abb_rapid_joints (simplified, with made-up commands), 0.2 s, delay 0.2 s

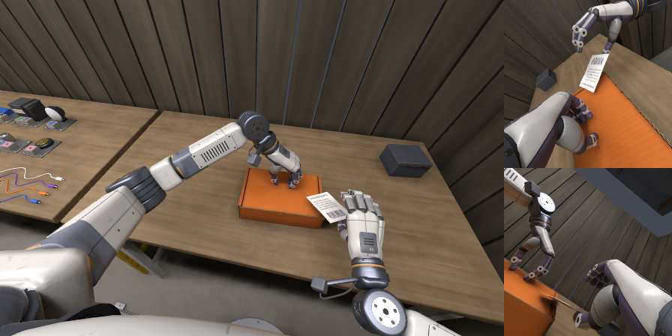R joints 3 56 -58 138 110 66 -84, 431 -173 142, 86 6 -50, 50 3 87, 59, tips 15 6 123, 21 80 125, 4 80 125, -13 80 122, -28 83 109. L joints 56 20 -57 87 79 -76 -35, 526 -19 91, -3 1 -100, -2 100 1, 27, tips 15 -25 124, 21 -68 126, 4 -67 124, -13 -69 122, -28 -71 109. Torso joints 680. Base. Camera 126 13 591, 66 11 -74, 17 -99 0
T_ROB_R: MoveAbsJ [2.6,56.1,-57.8,138.1,110.1,65.6,-84.4], v10, fine, tool0;
T_ROB_R: g_MoveTo 59.1;
T_ROB_R: Set_thumb [15.0,6.0,123.1];
T_ROB_R: Set_index [20.9,79.9,125.5];
T_ROB_R: Set_middle [3.7,80.4,125.2];
T_ROB_R: Set_ring [-12.5,80.5,121.6];
T_ROB_R: Set_little [-27.7,82.8,109.1];
T_ROB_L: MoveAbsJ [56.3,19.7,-57.0,87.1,78.5,-76.5,-34.6], v10, fine, tool0;
T_ROB_L: g_MoveTo 27.3;
T_ROB_L: Set_thumb [14.5,-25.3,124.3];
T_ROB_L: Set_index [20.8,-68.0,125.6];
T_ROB_L: Set_middle [3.6,-67.2,124.5];
T_ROB_L: Set_ring [-12.8,-68.6,121.8];
T_ROB_L: Set_little [-27.6,-70.9,109.3];
Set_torso [680.5];
Set_base [0.0,0.0,0.0];

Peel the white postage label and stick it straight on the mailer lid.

T_ROB_R: MoveAbsJ [2.5,70.1,-52.0,134.0,112.3,62.1,-67.6], v300, fine, tool0;
T_ROB_R: g_MoveTo 53.7;
T_ROB_R: Set_thumb [15.0,11.2,124.3];
T_ROB_R: Set_index [20.9,79.8,125.3];
T_ROB_R: Set_middle [3.8,80.5,125.1];
T_ROB_R: Set_ring [-12.5,80.7,121.6];
T_ROB_R: Set_little [-27.8,83.0,109.1];
T_ROB_L: MoveAbsJ [56.3,20.8,-57.0,91.6,77.9,-77.7,-30.5], v100, fine, tool0;
T_ROB_L: g_MoveTo 28.3;
T_ROB_L: Set_thumb [14.3,-24.9,124.0];
T_ROB_L: Set_index [20.9,-68.8,125.9];
T_ROB_L: Set_middle [4.6,-69.3,125.5];
T_ROB_L: Set_ring [-12.9,-68.5,121.8];
T_ROB_L: Set_little [-27.6,-71.0,109.3];
Set_torso [681.3];
